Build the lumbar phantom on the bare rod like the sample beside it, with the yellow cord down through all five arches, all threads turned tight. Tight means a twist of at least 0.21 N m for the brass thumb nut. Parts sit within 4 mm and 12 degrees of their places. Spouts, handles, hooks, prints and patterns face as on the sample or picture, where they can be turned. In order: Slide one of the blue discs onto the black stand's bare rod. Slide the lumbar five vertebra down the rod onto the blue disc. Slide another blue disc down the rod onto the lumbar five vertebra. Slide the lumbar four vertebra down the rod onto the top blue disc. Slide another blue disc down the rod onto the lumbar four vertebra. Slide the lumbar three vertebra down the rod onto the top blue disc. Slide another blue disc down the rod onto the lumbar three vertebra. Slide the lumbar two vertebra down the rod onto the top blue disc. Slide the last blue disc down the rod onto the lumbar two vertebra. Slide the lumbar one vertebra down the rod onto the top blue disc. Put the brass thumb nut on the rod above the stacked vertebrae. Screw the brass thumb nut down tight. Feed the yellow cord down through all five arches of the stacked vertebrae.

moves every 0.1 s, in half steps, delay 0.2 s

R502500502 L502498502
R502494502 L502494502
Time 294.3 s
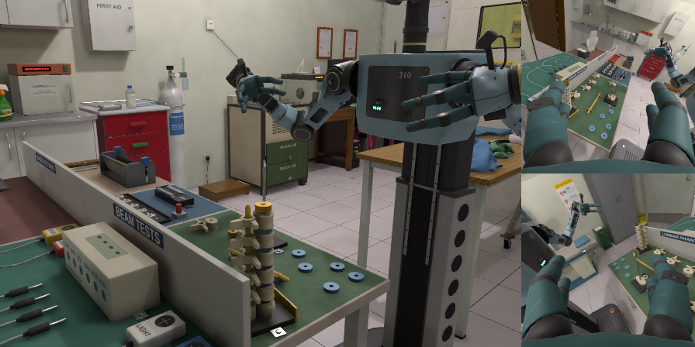C515 R501528568534521408410536475112t519434631i519566631m481566631r481434631e542561635 L567519430420524555550475583112t519566631i519434631m481434631r481566631e657553439

R502482502e500482500 L502482502e500482500
R502462500e500464500 L502464502e500464500
R502446500e498448500 L502444500e500446498
R502438502e496442500 L502436502e498442496
R502436502e496442502 L502434500e498440496
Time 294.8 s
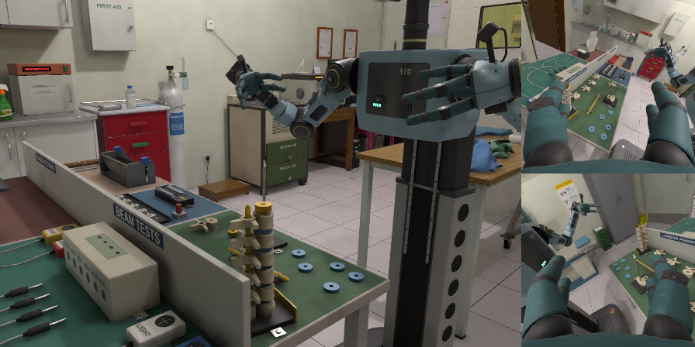C515 R501524568534521408410537475112t519434631i519566631m481566631r481434631e542559636 L567515430420524555550475583112t519566631i519434631m481434631r481566631e658550439

R502438502e496444500 L502440502e498442498
R502444500e500446500 L502444502e500446500
R502450502e502448500 L502452502e502450502
R502464502e508456498 L502464502e502458506
hold
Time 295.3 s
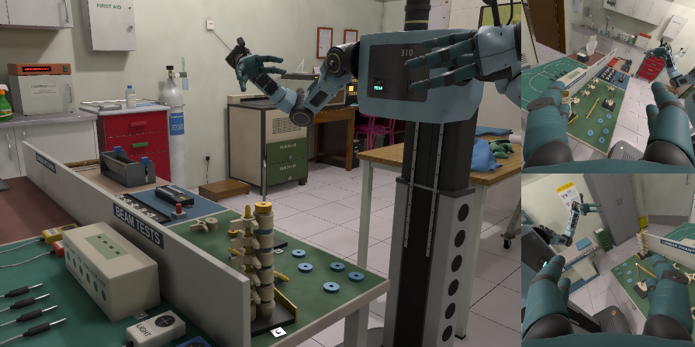C515 R501511568534521408410537475112t519434631i519566631m481566631r481434631e541547636 L567502430420524555550475583112t519566631i519434631m481434631r481566631e657538439

hold
hold
R502498500 L502498500
hold
hold
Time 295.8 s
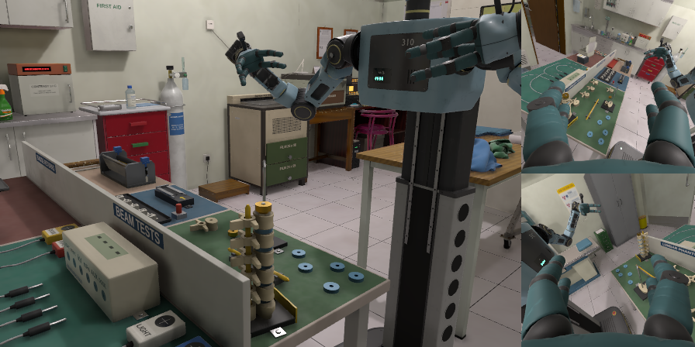C515 R501508568534521408410537475112t519434631i519566631m481566631r481434631e542541635 L567499430420524555550475583112t519566631i519434631m481434631r481566631e658533440

hold
B503494502
B509482507
B516468514
B522457519
B525450521
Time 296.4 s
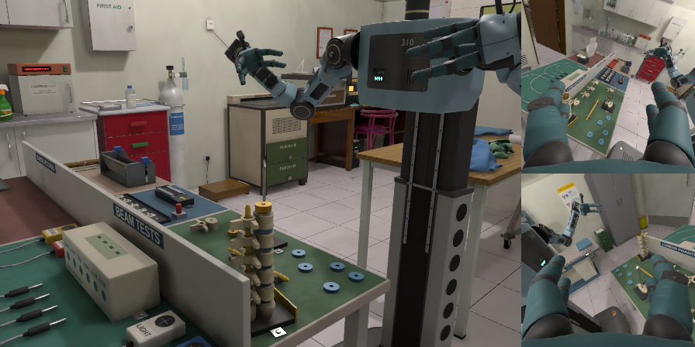C515 R500507568535521409410536475112t519434631i519566631m481566631r481434631e539541636 L567499430419523554549475583112t519566631i519434631m481434631r481566631e656533441

B526448521
B524452519
B519462516
B512476510
B505490504
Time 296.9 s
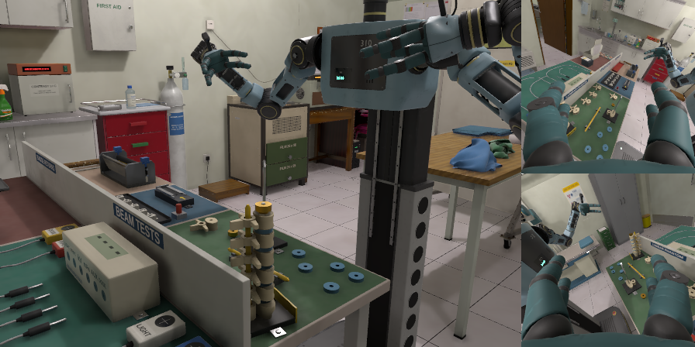C515 R473508574541521411413537468112t519434631i519566631m481566631r481434631e509541644 L549499442416524549543475587112t519566631i519434631m481434631r481566631e640533458

hold
hold
hold
hold
hold
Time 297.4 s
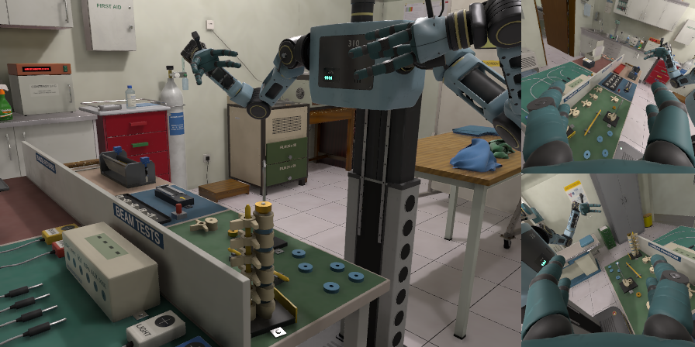C515 R468508574543521412413536467112t519434631i519566631m481566631r481434631e502541646 L547499443415523547542475587112t519566631i519434631m481434631r481566631e635533462

hold
hold
hold
hold
hold
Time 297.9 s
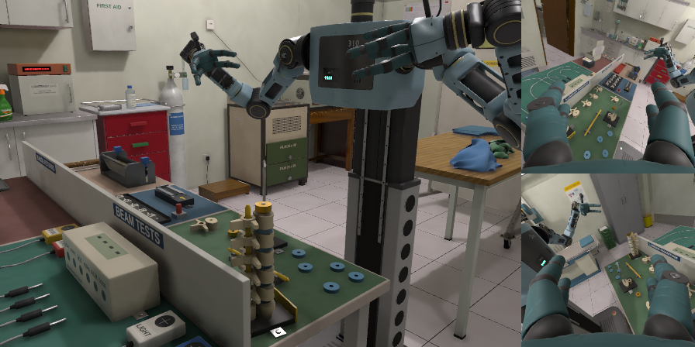C515 R467508575543521412413537467112t519434631i519566631m481566631r481434631e502541646 L546499444415524547541475587112t519566631i519434631m481434631r481566631e635533462

hold
R500492492498500486500t500507500i500493500m500493500r500507500 L496492510512502502500t500493500i500507500m500507500r500493500
R500482480498500470500t500512500i500488500m500488500r500512500 L494486518524506504500t500488500i500512500m500512500r500488500
R501474468499500456500t500511500i500489500m500489500r500511500 L490480526536508507500t500488500i500512500m500512500r500488500
R499470464499500448500t500511499i500489499m500489499r500511499 L488476526544510507500t500489500i500511500m500511500r500489500
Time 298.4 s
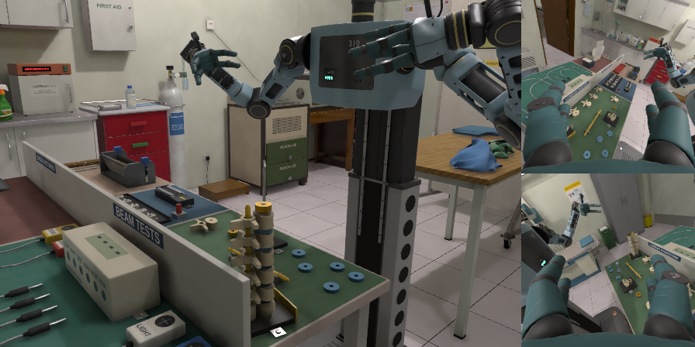C515 R467508574543520412414538467112t519436631i519564631m481564631r481436631e502541646 L546499444415523548542474587112t519564631i519435631m481435631r481565631e635533462

R497468460501500440500t500511500i500489500m500489500r500511500 L488472526550512507500t500489500i500511500m500511500r500489500
R495466460501498434500t500510500i500489500m500489500r500511500 L490470524554512507500t500489500i500511500m500511500r500489500
R495464458503496428500t500509501i500486501m500486501r500514501 L490468522558512505500t500489500i500511500m500511500r500489500
R493464456505494424500t500503500i500497500m500497500r500503500 L492466516564514503500t500489500i500511500m500511500r500489500
R489464454507490418500t500511499i500485499m500485499r500515499e478484498 L492464510568516503500t500489500i500511500m500511500r500489500
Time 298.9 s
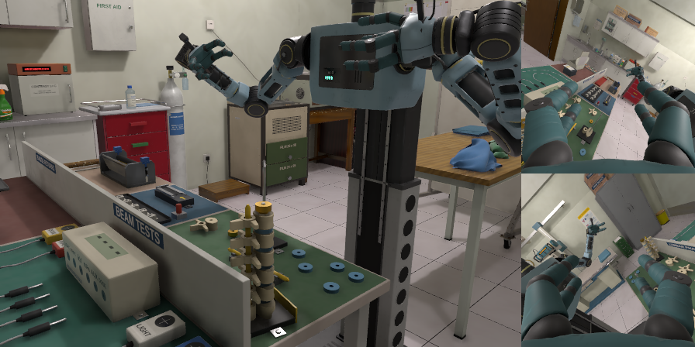C515 R467501566548503412434568466076t519454631i519547631m481547631r481453631e498539645 L543493449418503558549450572077t519545631i519453631m481453631r481547631e632536462

R485464450509488414500t500499499i500502499m500502499r500498499 L492464504574516501500t500495500i500511500m500511500r500489500
R481464450513484408500 L490466496578516499500t500495500i500505500m500505500r500495500
R479466448516482404500t500494500 L490468488582518497500t500499500i500501500m500501500r500499500
R477470446518478398500 L490474478586520497500t500490498i500512497m500512497r500488497
R473474444520476396500 L491480468588522495500t500499499i500502499m500502499r500498499
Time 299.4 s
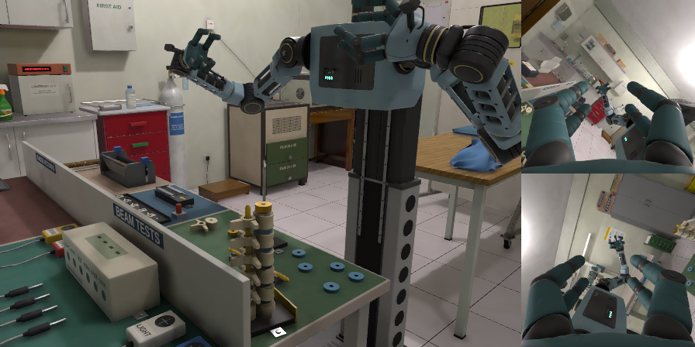C515 R464493556549478416487594468063t519460631i519539631m481539631r481461631e493536644 L541485451425472559555423533050t519533631i519467632m481467632r481533632e628541465

R467480441522472392500 L487488458592522493500t500491498i500515497m500515497r500485497e494520520
R463486439524470390500 L485496450596524492500t500503501i500497501m500497501r500503501
R461494435526468388500 L481508444598526490500
R459502433526466386500 L479520438600528488500
R457514431528464382500 L477536432602528488500
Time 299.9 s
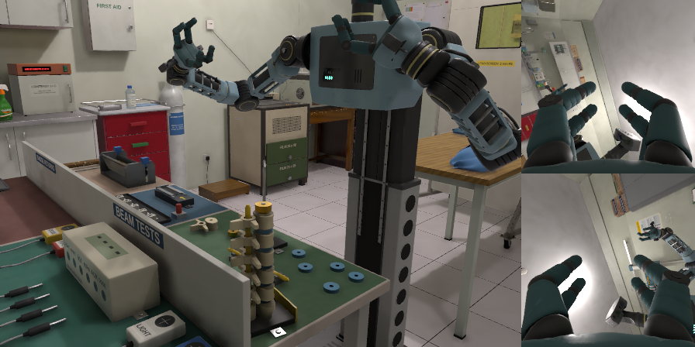C515 R457488544539456419561578487069t519457631i519542631m481542631r481458631e488534640 L538481443431441542551419471033t519525630i519477630m481477630r481523630e626546469

R455524431528462380500 L473550430606528488500
R455534429528462380500 L471568430608528486500
R455544429528464380500 L467582433608530486500
R455556429528466378500 L467600439610530486500
R457568431526468378500 L467614445610530488500
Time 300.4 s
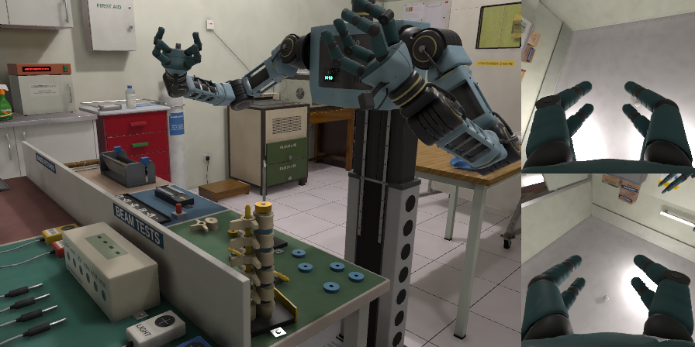C515 R447491529518447417598504519069t519457631i519542631m481542631r481458631e483532635 L532488428430429505532462413044t519530631i519470631m481470631r481530631e626549474

R459580433526472376500 L467628457612528488500
R461588437526474378500 L467638467612528488500
R465598443524480378500 L468648483612526488500
R469608449524484380500 L472654498612526488500
R473620458522490382500 L476660514612524488500
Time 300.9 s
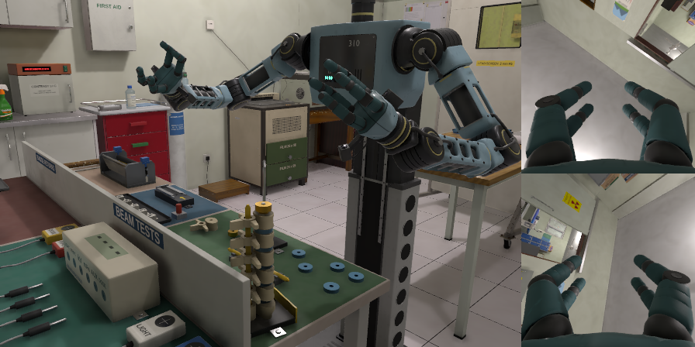C515 R436506514494458410557424532069t519457631i519542631m481542631r481457631e479532630 L524513415420448470510537408044t519530631i519470631m481470631r481530631e629551478

R477628466522494384500 L480660528610522490500
R480634476522500388500 L485660542610520490500
R482638484522506392500 L489654554608518490500
R486642494520512398500 L495648568606518490500
R488642502520516402500 L501640578604516490500
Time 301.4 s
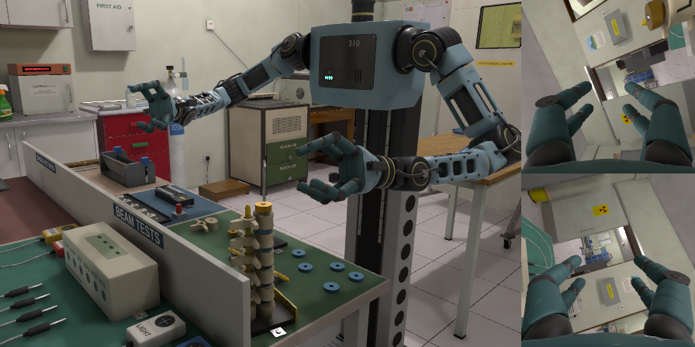C515 R430532505476486404475405520069t519457631i519542631m481542631r481457631e476530626 L519548418411486457503593463044t519530631i519470631m481470631r481530631e634550480

R492642512519520408500 L507630588600512490500
R494638518519524412500 L508620594598510490500
R496634526519528418500 L510606600594508490500
R498630530517530424500 L514596602592508489500
R497620536517532432500 L516582602586506491500
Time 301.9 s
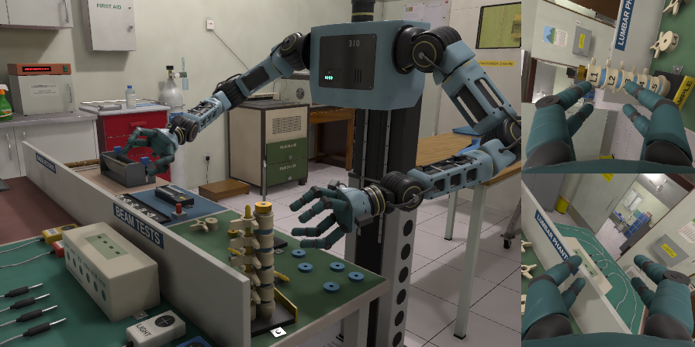C515 R426563505467520408420442517069t519457631i519542631m481542631r481457631e476532623 L518578434407522470510592537044t519530631i519470631m481470631r481530631e639546477

R499614538515532438500 L518572600582506491500
R499602540515532446500 L520560596578504491500
R501594540513530452500 L525550590574502489500
R501576534511526464500 L525540584568502489500
R502558526508520474500 L523530580562502491500
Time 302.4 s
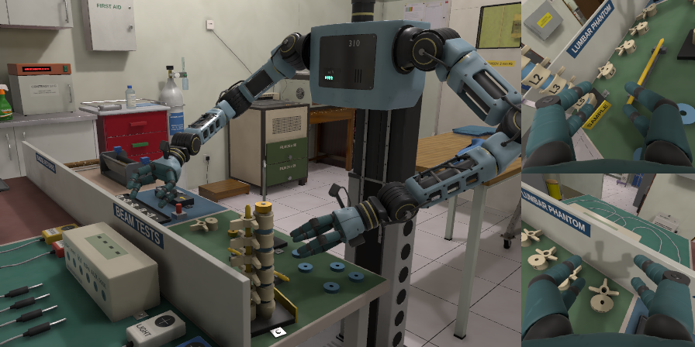C515 R426589513464547419407485533069t519457631i519542631m481542631r481457631e480539621 L521597456408540495517551584044t519530631i519470631m481470631r481530631e638536466

R500538518506512484500 L521522574556500493500
R502524508 L517516566548500493500
R500510504502502498500 L511510544532500495500
R502504502 L506504524516502498500
hold
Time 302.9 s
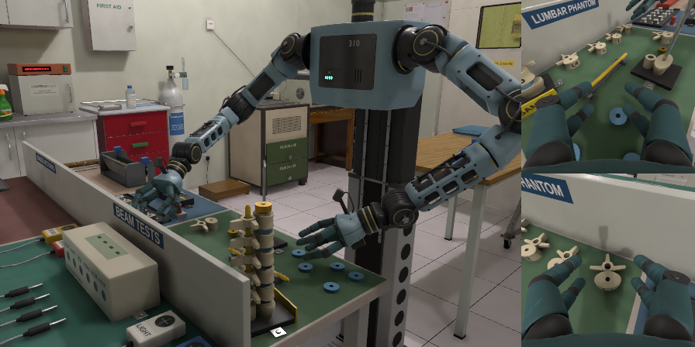C515 R426602518464559427410500544069t519457631i519542631m481542631r481457631e483543619 L527605472411544513518507598044t519530631i519470631m481470631r481530631e632529458

hold
hold
hold
hold
hold
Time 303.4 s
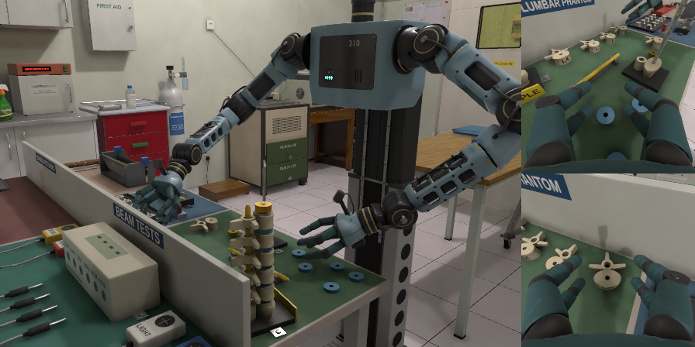C515 R426603518464559428411500545069t519457631i519542631m481542631r481457631e484543618 L527605475412544517519500598044t519530631i519470631m481470631r481530631e631529457

R502496502 L502496502
hold
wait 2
L498514502
L496530500
L494542498
